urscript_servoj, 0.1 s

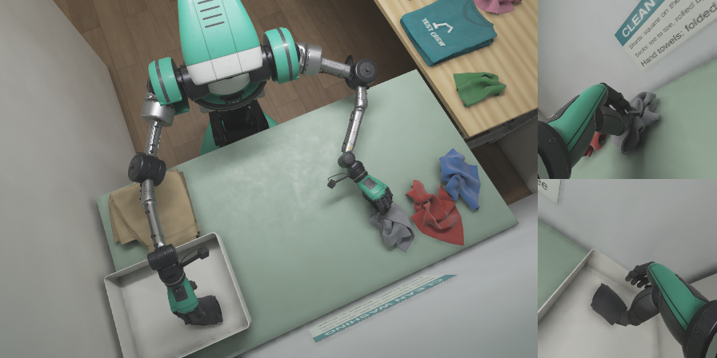R joints 97 28 -45 49 49 -68 8, 795 -286 162, 16 0 -99, 99 5 16, 70, tips 15 4 125, 21 89 126, 4 89 125, -13 90 122, -27 88 110. L joints 67 69 -65 104 -12 -56 95, 685 396 47, 65 27 -71, -65 -28 -71, 0, tips 16 -46 121, 20 -60 125, 3 -57 124, -12 -53 122, -28 -55 109. Torso joints 135. Base. Camera 791 -33 1206, -28 6 -96, 29 96 -2
servoj([1.7005, 0.4900, -0.7889, 0.8633, 0.8533, -1.1933, 0.1344]) # right
rq_move(70) # right
set_thumb([0.015, 0.004, 0.125]) # right
set_index([0.021, 0.089, 0.126]) # right
set_middle([0.004, 0.089, 0.125]) # right
set_ring([-0.013, 0.090, 0.122]) # right
set_little([-0.027, 0.088, 0.110]) # right
servoj([1.1737, 1.1976, -1.1416, 1.8152, -0.2031, -0.9731, 1.6553]) # left
rq_move(255) # left
set_thumb([0.016, -0.046, 0.121]) # left
set_index([0.020, -0.060, 0.125]) # left
set_middle([0.003, -0.057, 0.124]) # left
set_ring([-0.012, -0.053, 0.122]) # left
set_little([-0.028, -0.055, 0.109]) # left
set_torso([0.135])
set_base([0.000, 0.000, 0.0000])

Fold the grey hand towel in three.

servoj([1.6775, 0.5149, -0.7821, 0.9369, 0.8588, -1.2083, 0.1533]) # right
rq_move(84) # right
set_thumb([0.015, 0.007, 0.125]) # right
set_index([0.021, 0.086, 0.126]) # right
set_middle([0.004, 0.085, 0.125]) # right
set_ring([-0.013, 0.085, 0.122]) # right
set_little([-0.028, 0.087, 0.110]) # right
servoj([1.1861, 1.2136, -1.1325, 1.8376, -0.1682, -0.9704, 1.6283]) # left
set_thumb([0.019, -0.067, 0.109]) # left
set_index([0.020, -0.040, 0.117]) # left
set_middle([0.004, -0.050, 0.121]) # left
set_ring([-0.012, -0.054, 0.122]) # left
